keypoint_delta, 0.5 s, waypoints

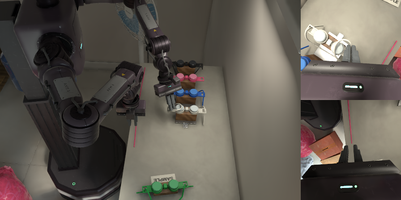R -78 923 673, 1 100 0, 100 -1 -4, 14. L 92 956 782, 22 86 -45, -90 0 -43, 3. Base. Camera 1057, 0 76 65, 100 1 0

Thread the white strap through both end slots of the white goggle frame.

R500500500 L497510505505501502497500498 B500500500
